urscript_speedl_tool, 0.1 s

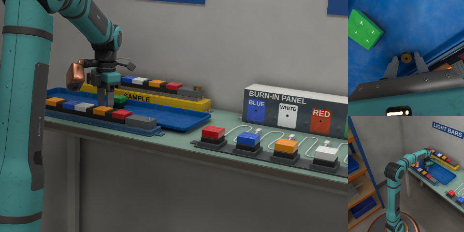R -197 431 1638, 1 100 0, 58 -1 -81, 42. Camera 453, 1 26 97, 100 -5 0

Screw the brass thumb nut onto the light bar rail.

speedl(in_tool([0.000, 0.000, 0.000, 0.00, 0.00, 0.00]), a=5)
rq_move(157)
